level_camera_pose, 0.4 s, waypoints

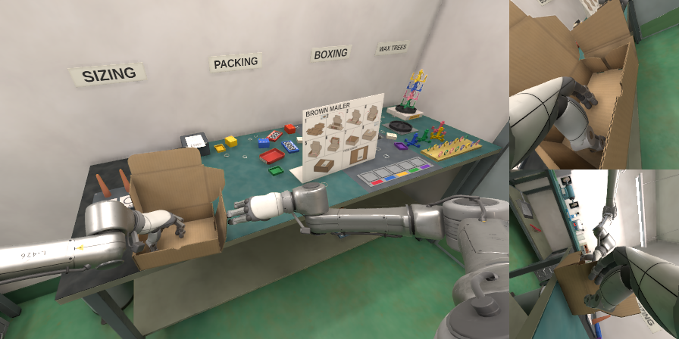R -52 537 467, -69 64 34, -71 -49 -51, 30, tips 15 27 135, 25 74 135, 6 73 135, -11 43 71. L -264 609 434, 0 100 2, -55 1 -84, 65, tips 12 -8 133, 26 -89 135, 7 -90 135, -11 -43 69. Base. Head -23 37. Camera 1447, 0 60 80, 100 0 0
R487634367431564534429451449030t500500500i500500500m500500500r500500500 L434652359500600502445501416065t500500500i500500500m500500500r500500500 B500500500 E500500

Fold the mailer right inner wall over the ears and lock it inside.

R479632368445581519418453466031m500502500 L433655358500600502445501416063t500496500i500499500m500501500
